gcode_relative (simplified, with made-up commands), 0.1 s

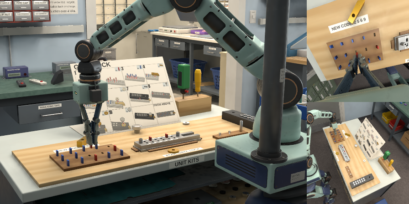R 417 405 961, 0 1 -100, 1 -100 -1, 4. Base. Camera -841 912 1395, 84 -49 -23, -50 -86 0

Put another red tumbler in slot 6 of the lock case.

G91 G1 X-1.9 Y-18.5 Z3.7 A0.0 B0.0 C0.0 S0.0
